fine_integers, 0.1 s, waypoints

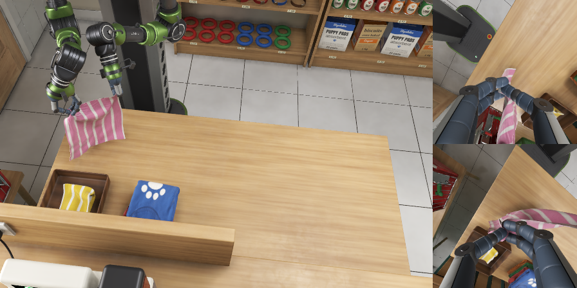R 506 -43 219, 0 0 -100, -70 72 0, 0, tips 0 -5 142, 12 7 144, -12 7 144. L 389 101 220, 0 0 -100, 83 55 0, 0, tips 0 2 141, 12 -3 144, -12 -5 144. Base. Camera 1303 588 1356, -55 -6 -83, -17 99 4
50610,-4293,21916,11795,-29096,-2,0,0,-522,14180,1151,690,14438,-1151,668,14432,38924,10124,21986,-14811,-27685,36,0,0,242,14104,1152,-277,14354,-1151,-534,14441,0,0,0

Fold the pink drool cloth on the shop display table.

50642,-4324,25836,11790,-29079,3,0,0,644,13591,1151,-379,13940,-1151,-450,13930,38963,10103,25924,-14806,-27692,36,0,0,-786,13568,1151,588,13934,-1152,554,13936,-20,67,1
